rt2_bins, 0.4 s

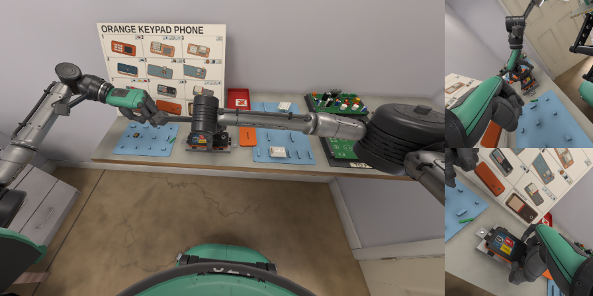R 468 77 24, 0 -2 -100, 100 3 0, 33, tips 16 15 109, 16 80 110, 6 44 63, -10 42 57, -22 41 51. L 482 262 66, 1 -39 -92, -1 92 -39, 0, tips 21 -44 80, 17 -48 125, 6 -44 74, -10 -40 66, -22 -39 60. Base. Head 5 46. Camera 134 7 430, 59 6 -80, 8 -100 -1

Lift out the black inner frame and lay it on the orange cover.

0 128 127 129 128 128 128 208 128 128 128 128 128 128 128 128 128 128 128 128 128 128 128 128 128 128 128 128 128 255 128 128 128 128 128 128 128 128 128 128 128 128 128 128 128 128 128 128 128 128
